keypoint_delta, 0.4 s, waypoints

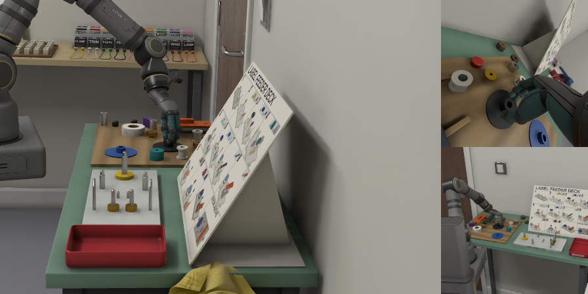R -101 505 1703, 0 100 0, 43 0 -90, 29, tips 13 18 105, 20 60 106, 5 60 105. Base. Camera 541, 1 29 96, 100 -5 0

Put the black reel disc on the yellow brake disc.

R500506500511500477489500523t499506500i500492500m500491500 B500500500
